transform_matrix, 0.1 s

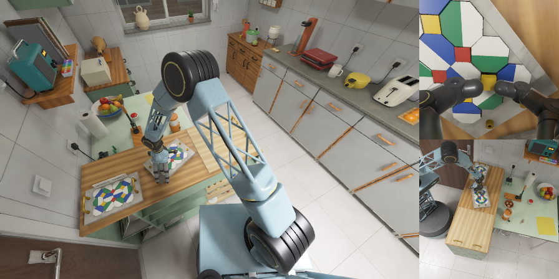R 497 468 42, 0 0 -100, -100 -1 0, 13, tips 0 -20 158, 30 118 163, 0 17 161, -30 113 166. Base. Camera 15 201 908, 62 -3 -79, -4 -100 0
matrix: 0.012 -1.000 0.002 0.497 -1.000 -0.012 0.002 0.468 -0.002 -0.002 -1.000 0.042; gripper: 0.013; thumb: 0.000 -0.020 0.158; index: 0.030 0.118 0.163; middle: 0.000 0.017 0.161; ring: -0.030 0.113 0.166
base: 0.000 0.000 0.000

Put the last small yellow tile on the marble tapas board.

matrix: 0.012 -1.000 0.003 0.497 -1.000 -0.012 0.003 0.468 -0.003 -0.003 -1.000 0.040; gripper: 0.000; thumb: 0.000 -0.018 0.157; index: 0.030 0.119 0.162; middle: 0.000 0.013 0.158; ring: -0.030 0.114 0.165
